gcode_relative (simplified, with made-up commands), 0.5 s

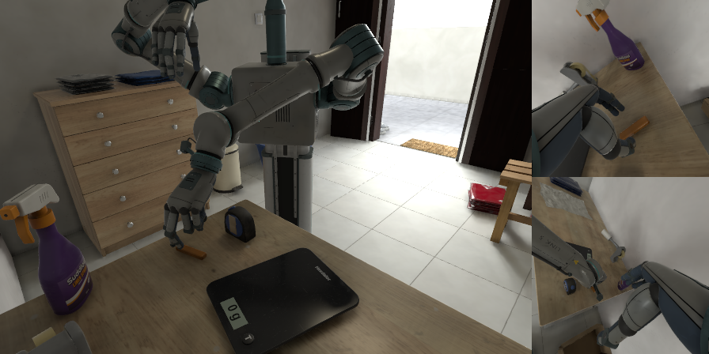R 416 -120 355, 0 0 -100, 100 9 0, 93, tips 15 -10 122, 21 103 119, 4 105 123, -13 105 119, -28 101 98. L 595 -78 51, 2 -1 -100, -96 28 -3, 51, tips 15 -14 122, 23 -81 123, 7 -80 123, -8 -32 78, -18 -32 70. Camera 1074 223 429, -87 -24 -43, -24 97 -4

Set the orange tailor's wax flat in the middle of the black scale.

T2 G91 G1 X1.0 Y0.0 Z-11.9 A0.0 B0.0 C0.0 S42.3
T2 M100 (thumb) -0.1 -4.8 -0.1
T2 M100 (index) -0.5 6.8 0.1
T2 M100 (middle) 0.0 5.7 -0.4
